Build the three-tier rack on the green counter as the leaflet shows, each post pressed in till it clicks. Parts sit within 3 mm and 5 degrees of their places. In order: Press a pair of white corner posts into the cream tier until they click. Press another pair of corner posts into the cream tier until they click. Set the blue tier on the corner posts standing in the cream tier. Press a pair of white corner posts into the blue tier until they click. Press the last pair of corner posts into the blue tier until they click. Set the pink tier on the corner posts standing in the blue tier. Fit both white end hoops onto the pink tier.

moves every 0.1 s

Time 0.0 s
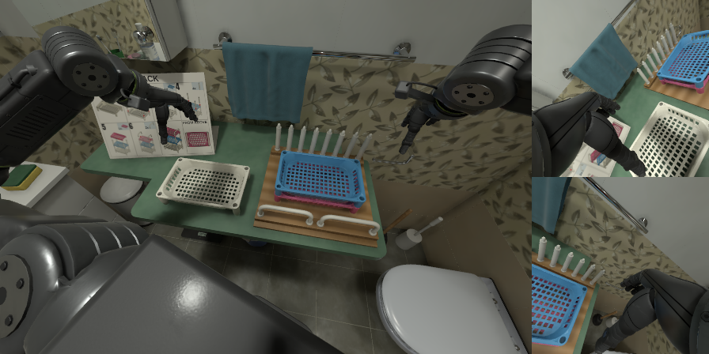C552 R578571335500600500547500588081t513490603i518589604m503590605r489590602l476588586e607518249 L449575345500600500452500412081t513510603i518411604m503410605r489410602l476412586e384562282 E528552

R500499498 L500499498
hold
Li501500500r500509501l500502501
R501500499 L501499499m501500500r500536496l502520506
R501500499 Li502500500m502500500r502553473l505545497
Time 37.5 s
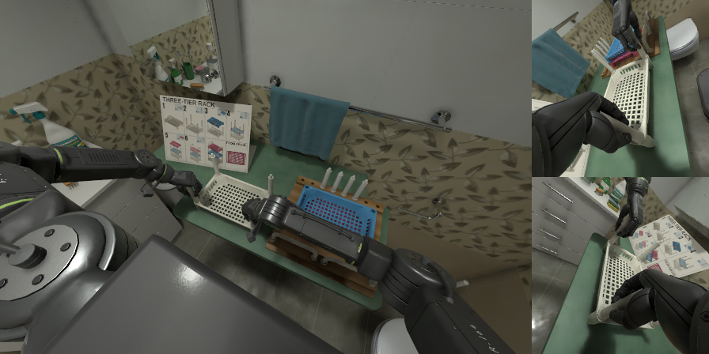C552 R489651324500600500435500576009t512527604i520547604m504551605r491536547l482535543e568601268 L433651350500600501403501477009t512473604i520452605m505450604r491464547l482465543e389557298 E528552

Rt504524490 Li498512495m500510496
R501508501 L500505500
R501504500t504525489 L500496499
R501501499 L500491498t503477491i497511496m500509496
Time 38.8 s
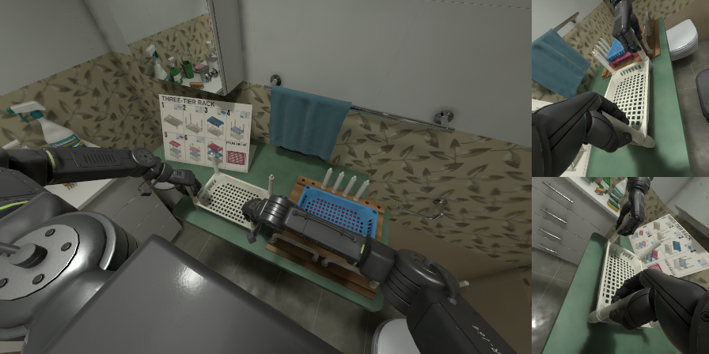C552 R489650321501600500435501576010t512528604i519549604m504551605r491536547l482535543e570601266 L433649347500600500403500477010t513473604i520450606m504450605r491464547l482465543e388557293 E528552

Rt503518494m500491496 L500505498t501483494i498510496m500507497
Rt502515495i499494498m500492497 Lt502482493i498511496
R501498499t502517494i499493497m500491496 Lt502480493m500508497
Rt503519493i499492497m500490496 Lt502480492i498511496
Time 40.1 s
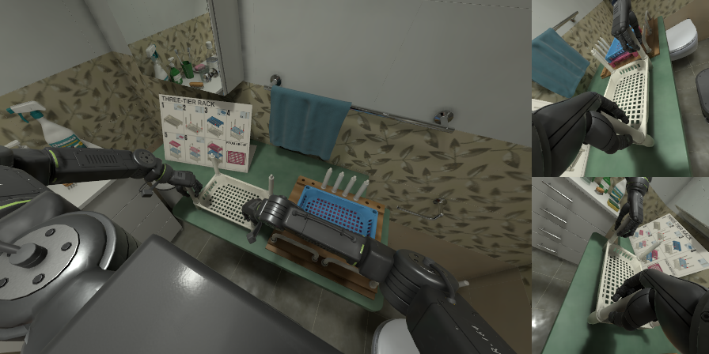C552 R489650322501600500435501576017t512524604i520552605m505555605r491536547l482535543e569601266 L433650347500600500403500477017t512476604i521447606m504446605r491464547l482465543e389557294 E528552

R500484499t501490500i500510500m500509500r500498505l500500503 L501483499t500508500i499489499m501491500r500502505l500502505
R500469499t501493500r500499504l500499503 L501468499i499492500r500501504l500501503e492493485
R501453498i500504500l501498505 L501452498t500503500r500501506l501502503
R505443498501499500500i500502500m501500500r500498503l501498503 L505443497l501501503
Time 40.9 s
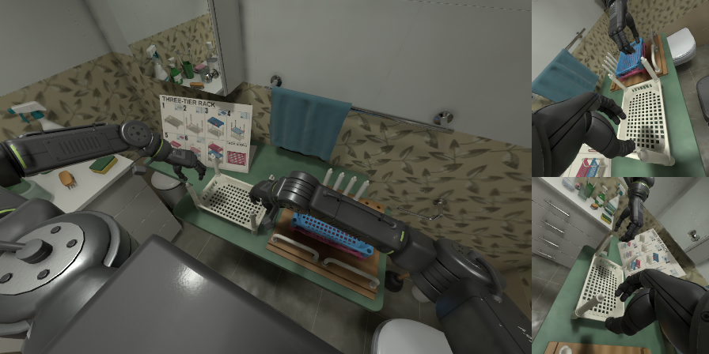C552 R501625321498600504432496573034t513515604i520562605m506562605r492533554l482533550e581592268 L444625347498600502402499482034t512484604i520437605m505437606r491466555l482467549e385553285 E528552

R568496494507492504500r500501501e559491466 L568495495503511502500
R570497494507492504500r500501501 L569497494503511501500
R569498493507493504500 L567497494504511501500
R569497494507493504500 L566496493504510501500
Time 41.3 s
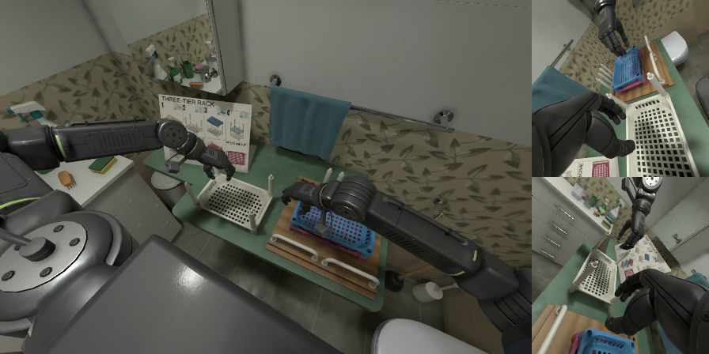C552 R524623319493599513426486565034t513515604i520562605m506562605r492534556l482533550e601588254 L467623346496600506400497495034t512484604i520437605m505437606r491466555l482467550e390554298 E528552

R569498494507493504500 L567496493504510501500
R570498494507493504500 L567497494504510501500
R570498494507493504500 L568497494504511502500
R569498494507493504500 L568497495504511502500
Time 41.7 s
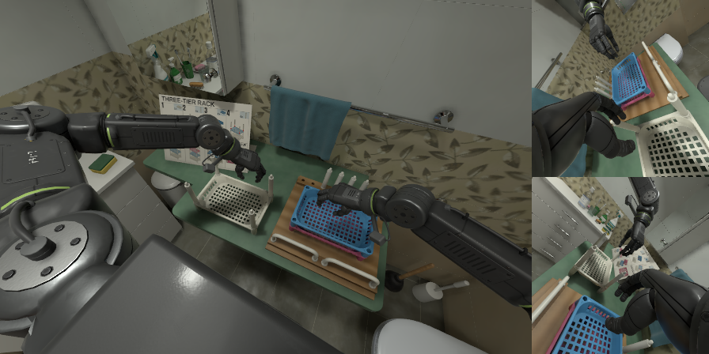C552 R548622318486597520421477557034t513515604i520562605m506562605r492534556l482533550e614583238 L491622344495599511400494508034t512484604i520437605m505437606r491466555l482467550e402556314 E528552

R569498494507492504500 L567496494504511502500e553503542
R568500494508492505500 L566498495504511501500e556501538
R567504494508492505500 L566503494504511501500
R563514494508492505500 L562513495504511502500
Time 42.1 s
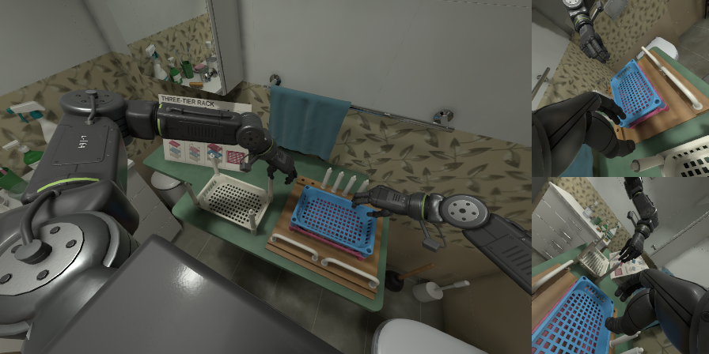C552 R572622317479594528418468547034t513515604i520562605m506562605r492534556l482533550e619581225 L514622343494599516403491521034t512484604i520437605m505437606r491466555l482467550e421557328 E528552

R556528495509491504500 L555528495505512502500
R545542496509491504500 L544542496505512502500
R533552496508492504500 L532553497504512501500
R522553497507493503500 L521553498504510501500
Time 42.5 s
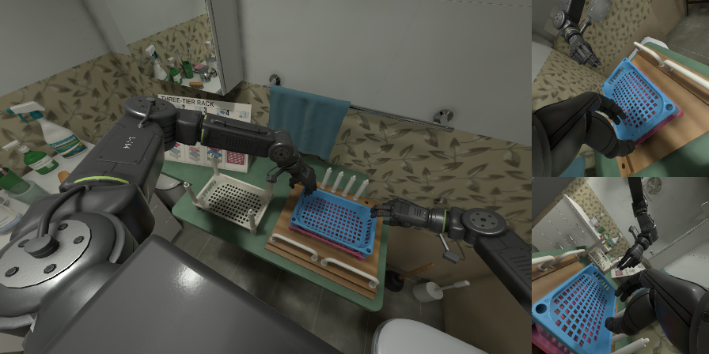C552 R587637316470589534416458534034t513515604i520562605m506562605r492534556l482533550e615589223 L529637342494598521407487534034t512484604i520437605m505437606r491466555l482467550e440564334 E528552

R513545497505495502500e483520516 L512545498503508500500e526521500
R506531498504497501500e488512514 L506531498503505500500
R502516498502498500500e493506509 L502517499
hold
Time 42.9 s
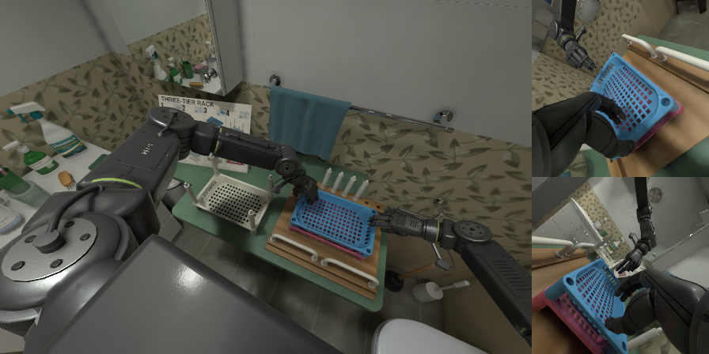C552 R590648315467587537415455529034t513515604i520562605m506562605r492534556l482533550e610595226 L532648342495597524409485539034t512484604i520437605m505437606r491466555l482467550e448570334 E528552

R499501499
L499499499500500500500
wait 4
R499499500 L498500500
R498499500
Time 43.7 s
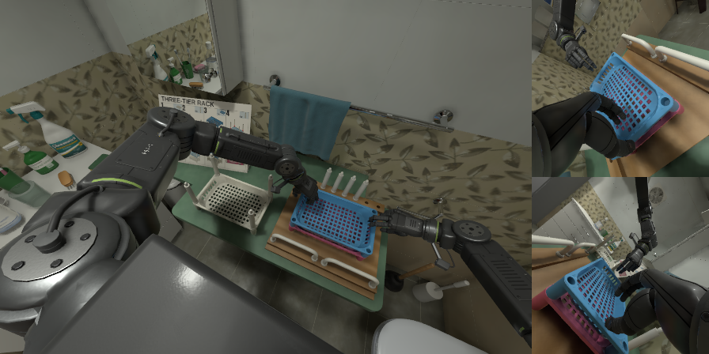C552 R590648315467587537415456529034t513515604i520562605m506562605r492534556l482533550e610595227 L532648342495597524409485539034t512484604i520437605m505437606r491466555l482467550e448570334 E528552

L498500500
hold
hold
hold
R500506499 L499506500
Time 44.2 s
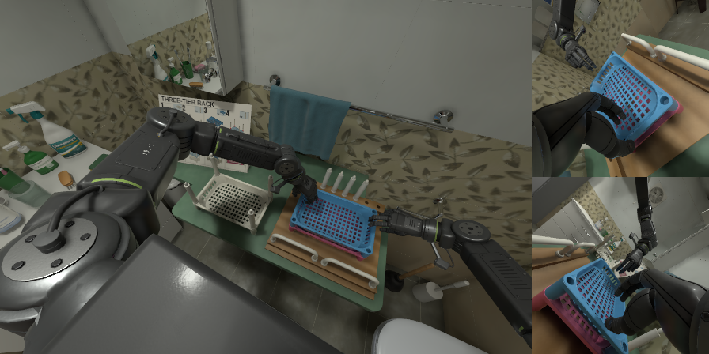C552 R590648315467587537415456529034t513515604i520562605m506562605r492534556l482533550e610595227 L532648342495597524409485539034t512484604i520437605m505437606r491466555l482467550e447570334 E528552

R500514499 L499514501
R500522499 L500523501
R500526499 L500526500
R499524499 L500524499
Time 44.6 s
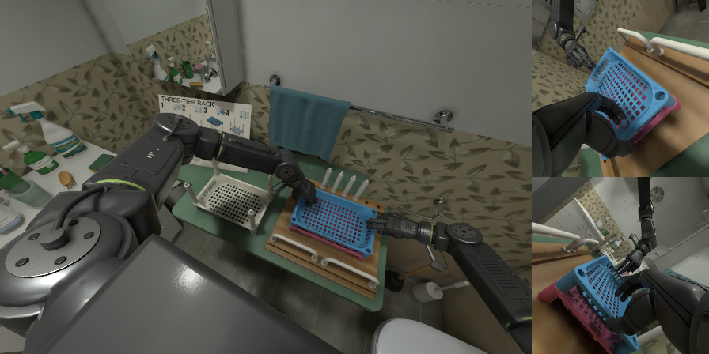C552 R590654315467587537415455529034t513515604i520562605m506562605r492534556l482533550e607598229 L532655343495597524409485539034t512484604i520437605m505437606r491466555l482467550e449574333 E528552

R499519498 L499519499
R499511498 L499512499
L499505499
R499501499
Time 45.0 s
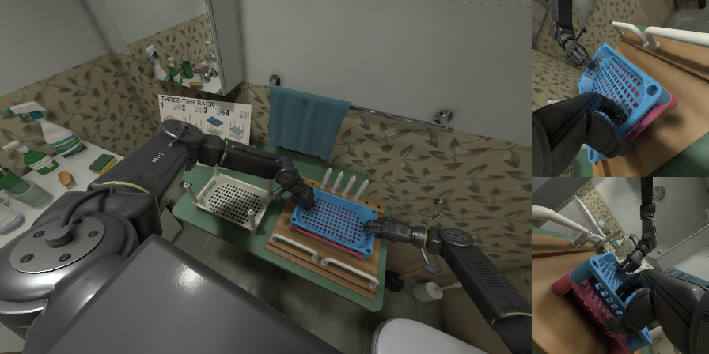C552 R590660315467587537415455529034t513515604i520562605m506562605r492534556l482533550e605600231 L532660343495597524409485539034t512484604i520437605m505437606r491466555l482467550e451577332 E528552

hold
hold
Rt500503500i500498500m500497500 Lt500497500i500503500m500504500
Rt500505500i500496500m500495500 Lt500495500i500505500m500506500
Rt500505500m500495500 Lt500495500i500505500m500506500
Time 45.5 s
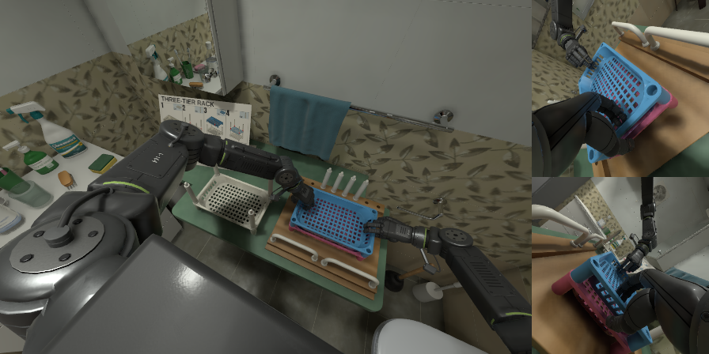C552 R590660315467587537415456529028t513519605i520560605m506559605r492534556l482533550e605600231 L532660343495597524409485539027t512480604i520441605m505441606r491466555l482467550e451577332 E528552

Rt500505500i500496500m500494500 Lt500496500i500506500m500506500
Rt500504500i500496500m500494500 Lt500496500i500506500m500506500
Rt500504500i500496500m500494500 Lt500496500i500506500m500506500
Rt500504500i500496500m500494500 Lt500496500i500506500m500506500
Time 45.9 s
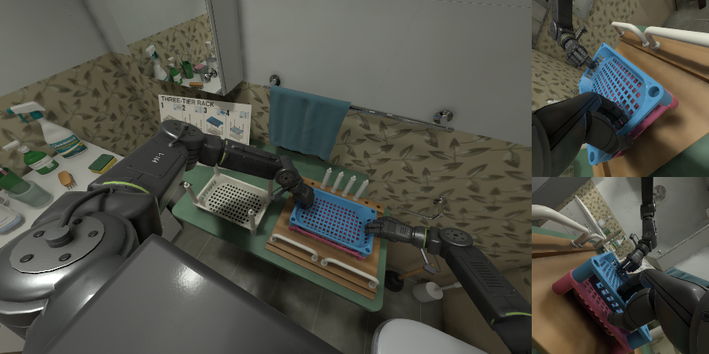C552 R590660315467587537415456529018t513524605i520555605m506553606r492534556l482533550e605600231 L532660343495597524409485539017t513476605i520446606m505447606r491466555l482467550e451577332 E528552

Rt500504500i500496500m500499499 Lt500500499i500502499m500502499
Rt500505500i500496500 Lt500495498i499504498m500504497r500500499
Rt500505500i500501500 Lt501488497i499506498m500507497r500500497l501500498
Rt500505500 Lt501485496i499508498m500509496
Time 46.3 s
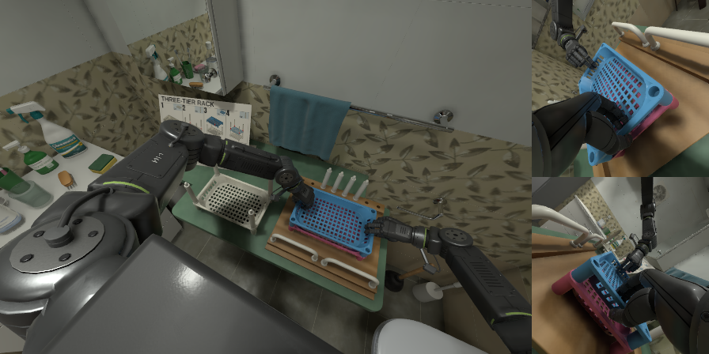C552 R590660315467587537415456529012t513529605i520555605m506553605r492534556l482533550e605600231 L532660343495597524409486539015t513475604i520447605m505447606r491466554l482467549e451577332 E528552

Rt500505500 Ll501500498
Rt500505500 Lt501487496r500500498l501500498
Rt500505500 Lr500500498
Rt500502499i500498500 Lr500500498l500500498
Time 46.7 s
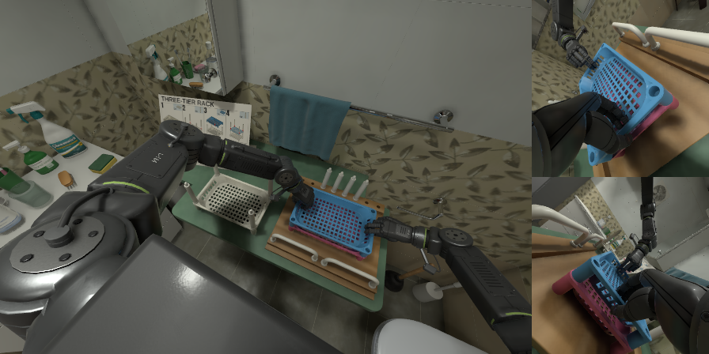C552 R590660315467587537415456529007t513535605i520555605m506554605r492534556l482533550e605600231 L532660343495597524409486539014t513475604i520448605m506448606r492466551l483467546e450577332 E528552

Rt500505497i499496499m499496498r500500499l500500499
Rt501509495i499494498m499493497r500500497l501500498 Lr500500498l500500498
Rt501511495i499493498m499492497
R500497499t501509496r500500498l501500498 L499498499
R500489499t500508497r500500498l500500498 L499490499r500499498l500499499
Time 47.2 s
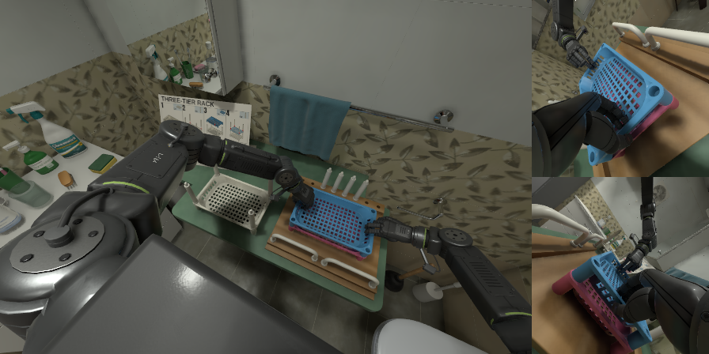C552 R590660315467587537415456529001t514539602i520553605m505552605r492534553l483533548e604600231 L532660342495597524409486539014t513475604i520448605m506448606r492466549l482467544e450577332 E528552

R500479499r500500498l500500498 L499479499
R500466499r500500498l500500498e515485490 L499467499
R499456499r500500498 L498458499
R497447500r500500498l500501498 L496449500e489471506
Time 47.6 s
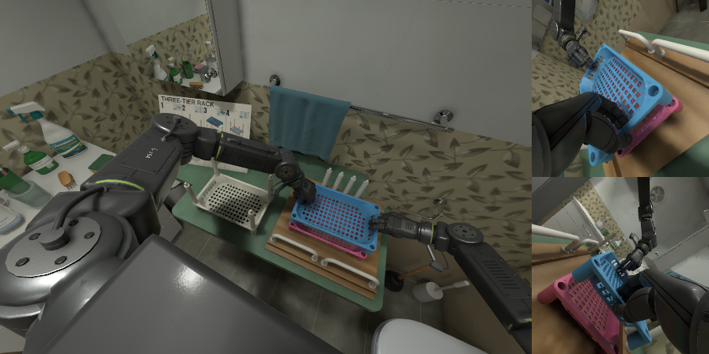C552 R590650315467587537415456529002t513538603i520553605m505552605r492534550l482533546e609596227 L532650342496597524409486539014t513475604i520448606m506448606r492465548l482466544e448572333 E528552

R493441500 L492442501
R487438502 L486438503
R479439504r500501498l500501499 L478439505
R466447507e510482503 L464448507
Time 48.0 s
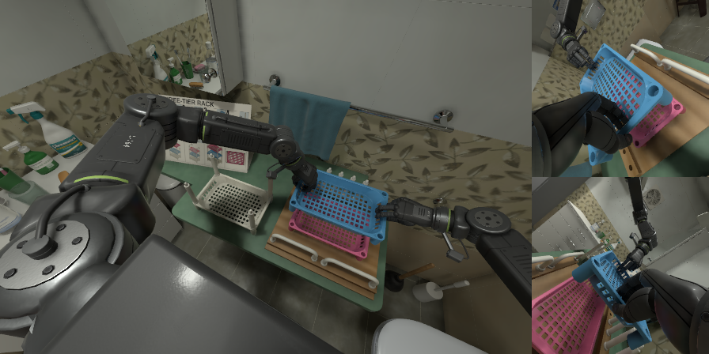C552 R586630316468587537415456529002t513538603i520553605m505552605r492534549l482534544e615589223 L528630343496597524409486539014t513474604i520448606m506448606r492465548l482466544e440562334 E528552

R453459510e505487510 L452460510
R444475512e499495516 L443477512
R440488513r500501499l500500499e494502521 L440489514
R440496514e490505525 L439498514
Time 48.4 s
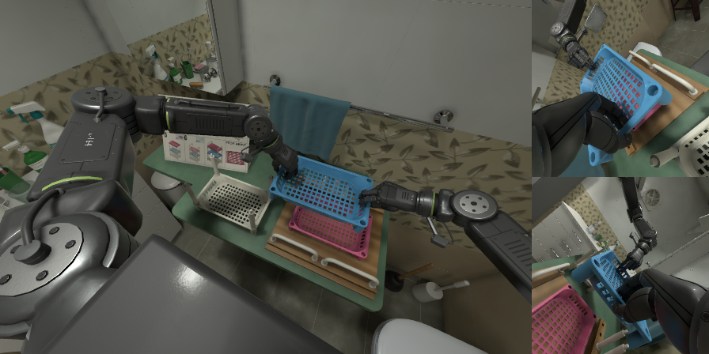C552 R569620321467587537415456529002t513538603i520553605m505552605r492535547l482535543e616586227 L511619347496597524409486539014t513474604i520448606m506448605r492465548l482466544e423557329 E528552

R441499513e488506527 L440501514
R441500513e486505529 L440503513
R441501512e485505531 L440503513
R441500513e483503533 L440503513
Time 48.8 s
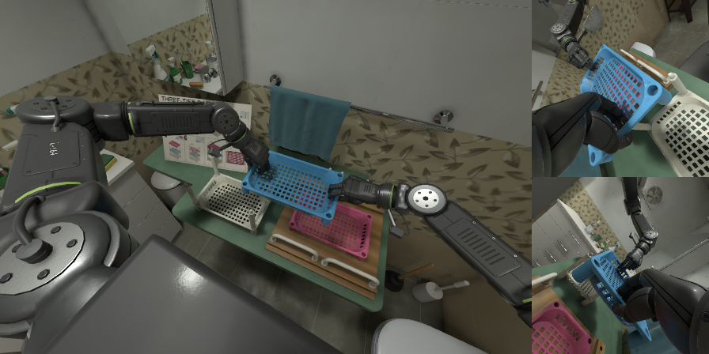C552 R548621326467587537415456529002t513538603i520553605m505552605r492535547l482535542e611588237 L490620352496597524409486539014t513474604i520448606m506448606r492465548l482466544e409556320 E528552

R441500513 L441502513
R442500513500500500500 L441502513
R442501512 L441502513
R442501512 L442502513
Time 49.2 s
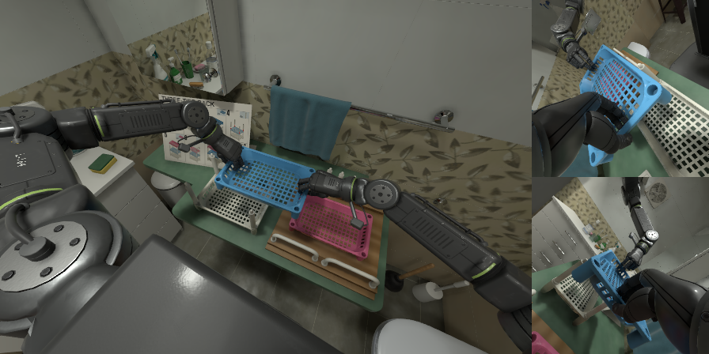C552 R528621331467587536415456529002t513538603i520553605m505552605r492535547l482535542e604589249 L470621357496597524409487540014t513474604i520447606m506448606r492465548l482466544e399555310 E528552

R442500512e470498536 L442502513
R443500512e468497535 L442502512
R445500511e466498533 L444502512501499501500
R453500509t500507497i499494498m500493497r499501500e468500527 L453501510
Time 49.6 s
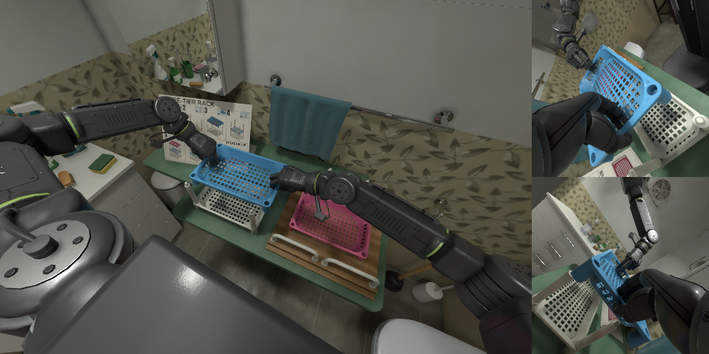C552 R508622336467587536415456529002t513538603i520553605m505552605r492535547l482535542e593589261 L450622362496597524409487539014t513474604i520447606m506448606r492465548l482466544e394554303 E528552

R464500507 L464501507
R479499503 L479500503
hold
hold
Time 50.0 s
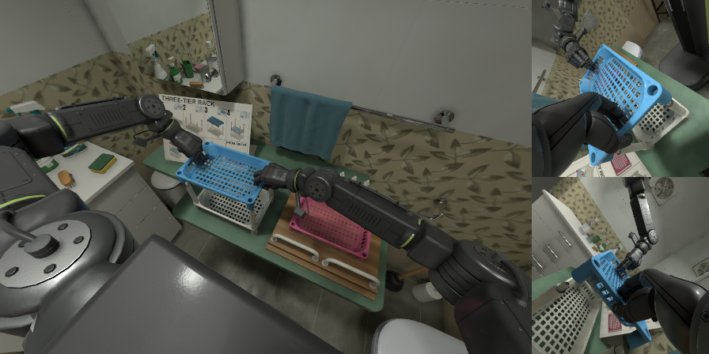C552 R498622338467587536415456529002t513538603i519553605m505552605r491536547l481535542e587589266 L440623364496597524409487539014t513474604i520448606m506448606r492465548l482466544e393554301 E528552

hold
R503507497501500499500 L503507499501501501500
R504515496502501499500 L504516500
R504520496 L504521500502501500500
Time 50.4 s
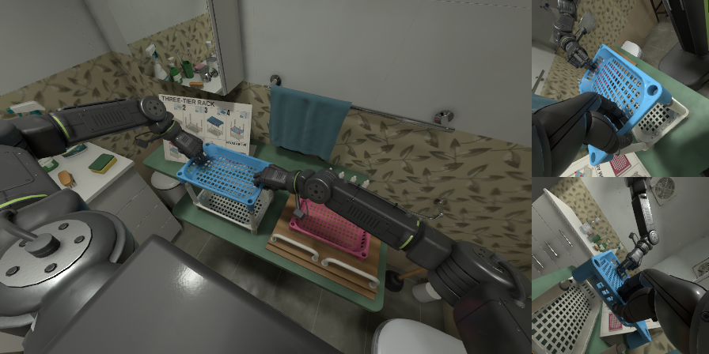C552 R498625338467587537415456529002t513538603i519553605m505552605r491536547l481535542e587590265 L441625364496597524409486539014t513474604i520447606m506448606r492465548l482466544e393554302 E528552

R503520497 L503520500
R501513498 L501513499t500488496r500499499l500499499
hold
hold
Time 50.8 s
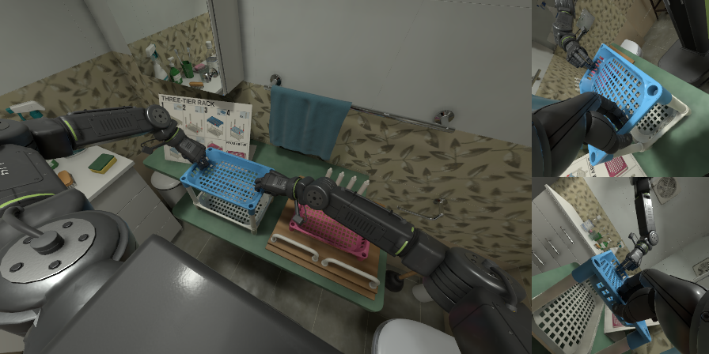C552 R499630338468587538415456529002t513538603i519553605m505552605r491536547l481535542e585593264 L441630365497597525409487540014t513474604i520448606m506448605r492465547l482466543e394555303 E528552

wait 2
Rt500504499i500497500m500497499 Lt500494499i499504499m499505499
Rt500499500i500499500m500499500 Lt500499500i500501500m500501500
Ri500501500m500501500 Lt500501500i500499500m500499500
Rt500499500i500502500m500501500 L501500499t500501500i500498500m500498500
Rt500498500i500502500m500502500 L501500499500500501500t500502500i500498500m500497500
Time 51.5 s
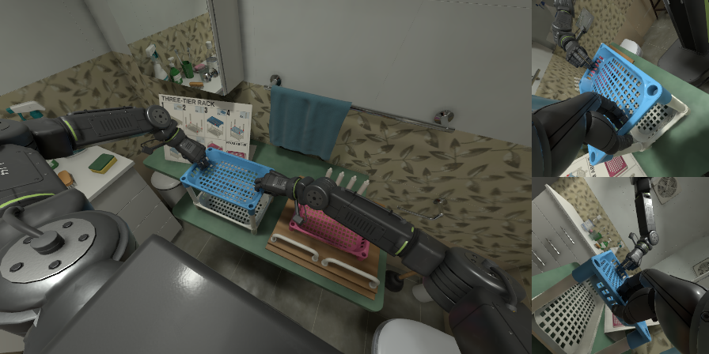C552 R499630338468587538415456529006t513536603i520555605m505554605r491536547l481535542e586593264 L441630365496597526409486539018t513476604i520445606m506446606r492465547l482465543e394555304 E528552

Rt500497500i500503500m500503500 Lt500503500i500497500m500497500
Rt500486501i500508500m500509500r500499503l500499503 Lt500508500i500490499m500491499r500500502l500500502
Rt500483501i500509500m500509500 Lt500506500r500501503l500501503
Rt500486501i500506500m500505500r500498506l501498505 Li500495500m500495500r500502506l501502505
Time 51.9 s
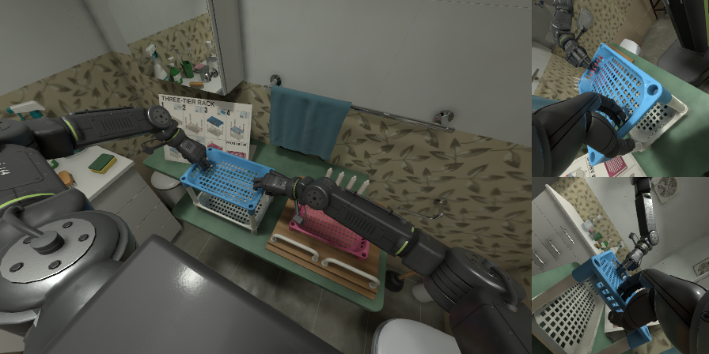C552 R499630338468587538415456529028t513522604i520564605m505562605r491535550l481534545e586593264 L441631365496597526409485540033t513483604i520436605m506438605r492465550l482466545e394555304 E528552

Rt500492501i500501500r500500503l500500503 Lr500501505l500500503
Ri500498500r500500503l500500502 Li499501500l500500503
Rt500498500l500500501 Lt500501500r500500502
Ri500499500r500500502l501500501 Li500501500r500500502
Rl501500501 Ll500500501
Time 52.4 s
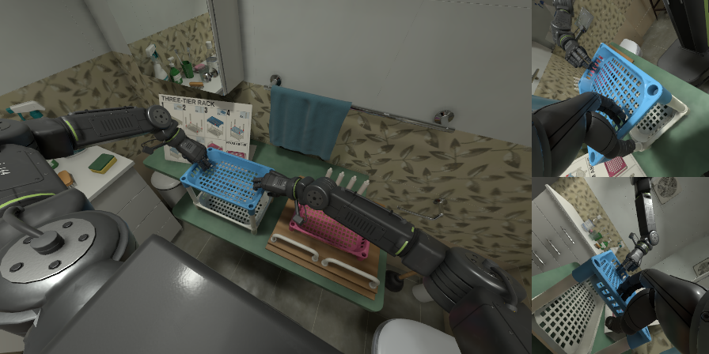C552 R499630338468587538415456529033t513517604i520562605m505563605r491535554l482533548e586593264 L441631365496597526409485540034t513484604i520437605m506437605r492466555l482467549e394555304 E528552

R501494498 L501493498l501501501
R501483498r500499501l500500501 L501483498
R504471499500501500500 L505471499500499500500
R510461500499504500500 L513461499500496499500
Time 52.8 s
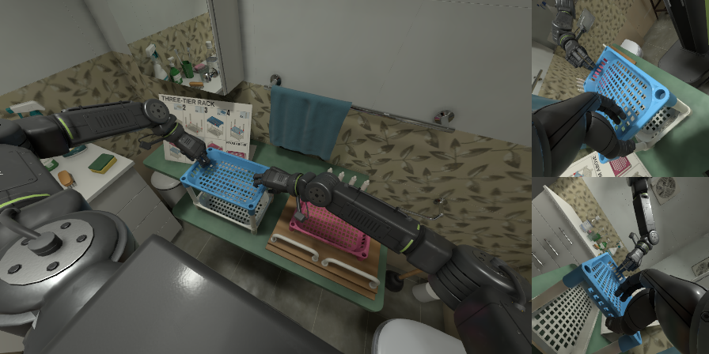C552 R500624338468587538415456530034t513516604i520562605m505563605r491534555l482533549e587591264 L442624365496597526409486539034t513484604i520437605m506437605r492466555l482468550e393555302 E528552

R522463503497508500500 L528464499499492499500
R535476505494512499500 L546476501498487498500
R545489508493515499500 L560489502497484497500
R550497509492517499500 L565496502497482496500
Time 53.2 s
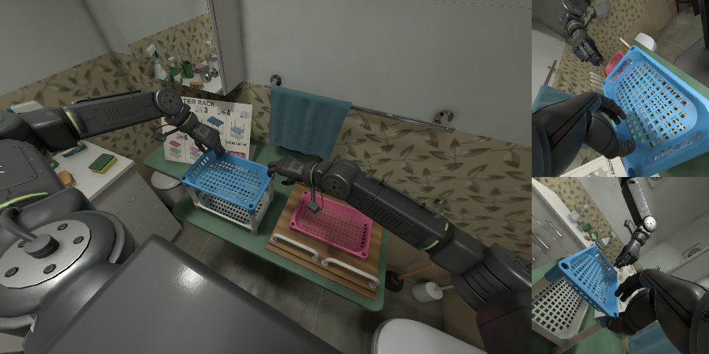C552 R512616340475590536420459545034t513516604i520562605m505563605r491534555l482533550e594587263 L458616366494597522404488524034t513484604i520437605m506437605r492466555l482468550e395554305 E528552

R551498509492517500500 L566498502497481496500e522501527
R550498508492517499500 L566498501497480496500e526501529
R550498508492517499500 L566497501497481496500e529499530
R550499508492518499500 L566498501498481497500
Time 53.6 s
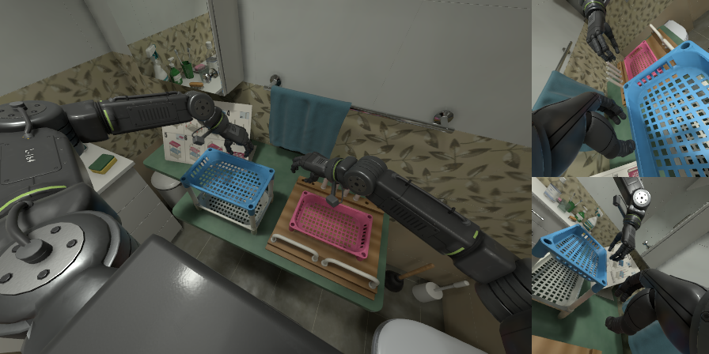C552 R530616344482593531432465564034t513516604i520562605m505563605r491534555l482533550e600585257 L481616367493598516400493502034t513484604i520437605m506437605r492466555l482468550e403555315 E528552

R551498509492518499500e514490492 L567497501498481497500
R551498509492517499500 L567498501498481496500
R550498509492517499500 L567498501498481496500
R550499509492517499500 L566498501498481496500
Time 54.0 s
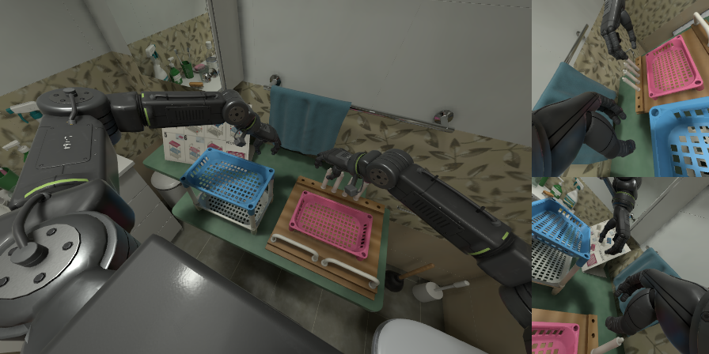C552 R548616347489596525447473580034t513516604i520562605m505563605r491534555l482533550e604582254 L504616367493599511402495479034t513484604i520437605m506437605r492466555l482468550e417555325 E528552

R550500509492518499500 L566499501498480496500
R550503509492518499500 L566503502498480496500e555503522
R549508509492518498500 L566508501498480496500e559506519
R549514508492518498500 L564515501498480497500e562510515
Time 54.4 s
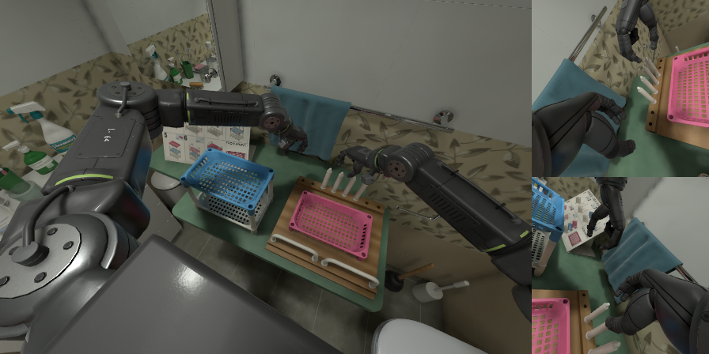C552 R565618350495598517466483592034t513516604i520562605m505563605r491534555l482533550e606580253 L527617368495600506410498456034t513484604i520437605m506437605r492466555l482468550e435556333 E528552

R548520508492518499500 L562521501498480497500e563516510
R546525508492519499500 L560526501498480497500e565519505
R544528508492519499500 L557529501498481496500
R542529508492518498500 L555530501498482496500
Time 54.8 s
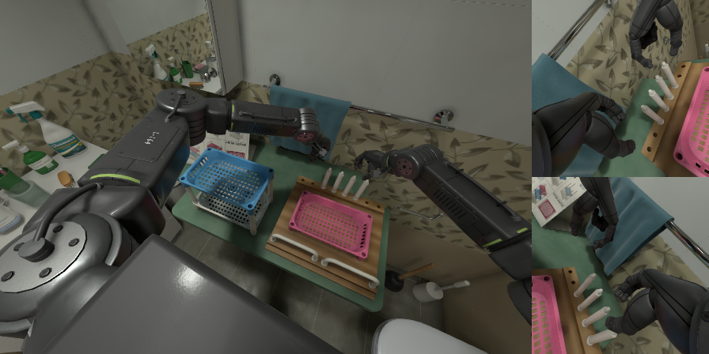C552 R582627353498600507487493599034t513516604i520562605m505563605r491534555l482533550e605580254 L547626369497600501423499436034t513484604i520437605m506437605r492466555l482468550e457561336 E528552

R536526506492515498500 L548527501499484497500
R528521505494512498500 L538522500499487498500
R518513503496508499500 L524515499500491498500
R508506501 L511508499
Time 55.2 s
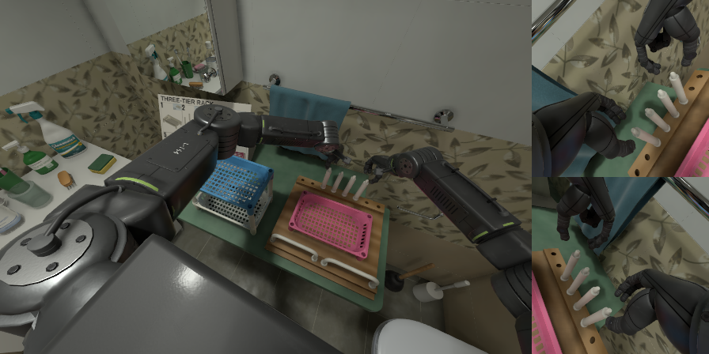C552 R591634355499600500501500600034t513516604i520562605m505563605r491534555l482533550e601581257 L560633369500600499433499425034t513484604i520437605m506437605r492466555l482468550e473568332 E528552

R502501499500502499500
hold
hold
R499500499
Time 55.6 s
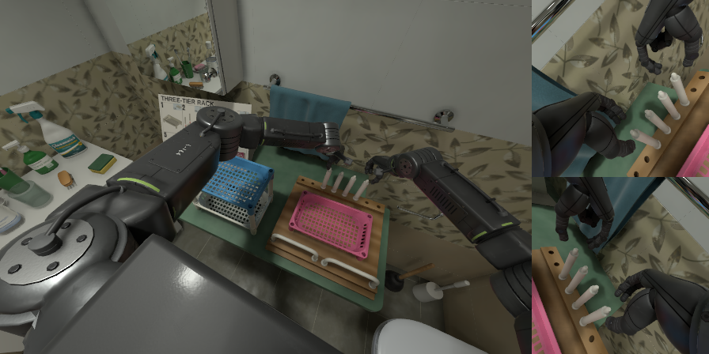C552 R592634355500600500502500600034t513516604i520562605m505563605r491534555l482533550e601581258 L561634369500600500434500425034t513484604i520437605m506437605r492466555l482468550e475569332 E528552

R498505499t500502500i500499500m500499500l501499500 L500505500t500499500i500501500m500501500
R498514499t500507499i500496499m500496499r500500499 L500514500t500494499i499503499m500503499r500500499
R498524499t500502500i500499500m500499500r500500501 L500525500t500499500i500502500m500502500r499500500
R498533499t500507499i500497500m500496499r500500499l500500499 L500533500t500498500i500502500m500502500
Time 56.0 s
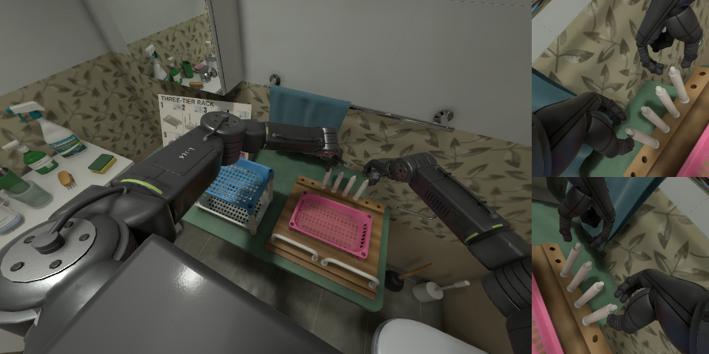C552 R592640355500600500502500600027t513520604i520560605m505560605r491534555l482533550e600583258 L561640370500600500434500425029t513481604i520440605m506439605r491466555l482468550e476571331 E528552

R498537499t500498500i500500501m500500501r500500501l500500501 L500538499t500493499i500504499m500504499r500500499l500499499
R499539498l500500501 L499539499t500499500i500501500m500501500r501500500l500499500e516520488
R499535498t500496501i500501500m500501500 L499536498t500502500i500499500m500499500l500500501
R499530498 L498530498t500504501r500500501
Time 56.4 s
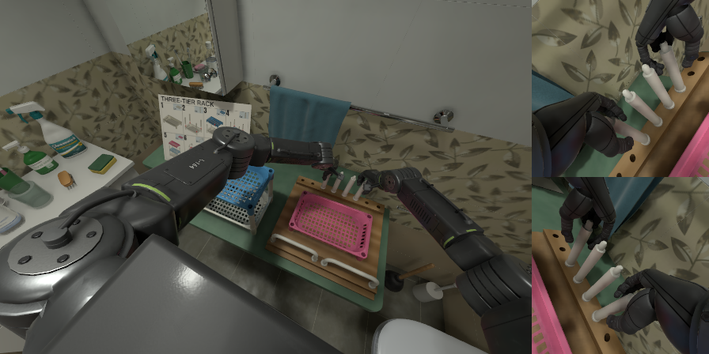C552 R592654355500600500502500600029t513519604i520560606m505560605r491534556l482533550e594588260 L561654370500600499434500425027t513480604i520441605m506440605r492466555l482467550e480579327 E528552

R499521498 L499521498
hold
L499503499
hold
hold
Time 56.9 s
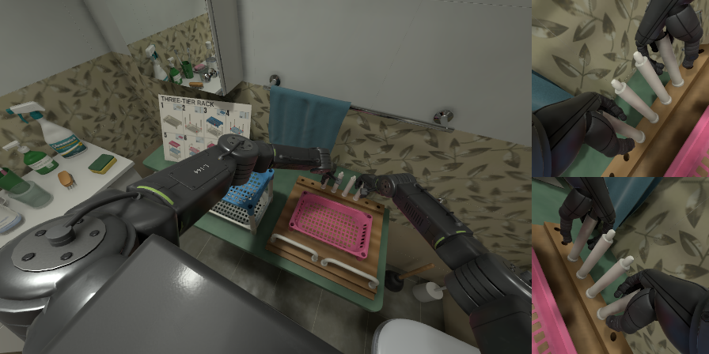C552 R592658355500600500502500600029t513518605i520560605m505560605r491534556l482533550e591590261 L561658370500600500434500425029t513482604i520440605m506440605r492466556l482467550e482582325 E528552

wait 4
Rt500506500i500494500m500495500 Lt500494500i500504500m500505500
Ri500489500m500490500 Li500510500m500510500
Rt500506500i500495500m500495500 Lt500495500m500507500
Rt500505500i500495500m500495500 Lt500496500i500504500m500505500
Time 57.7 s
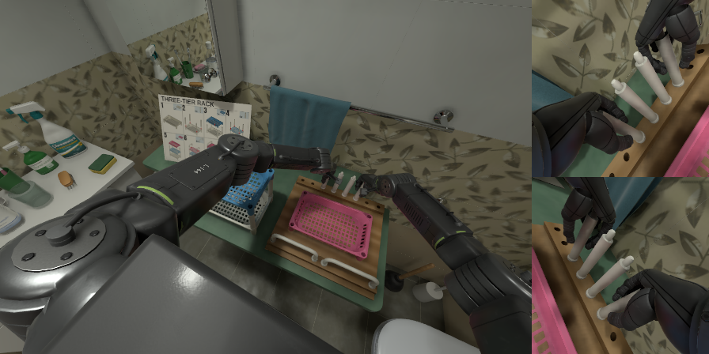C552 R592658355500600500502500600016t513524605i520552606m505553605r491534556l482533550e591590261 L561658370500600500434500425016t513476604i520448605m506448605r492466556l482467550e482582325 E528552

Rt500505500m500497500 Lt500496500i500502500m500503500
Rt500506498i500496499m500497499r500500499l500500499 Lt500497499m500501500
Rt501516494i499492497m500493496r500500498l500500498 Lt501489496i499506498m499505497r500500498l500500498
Rt503524489i498488495m499488494r500500497l501500498 Lt502482493i498510496m499508496
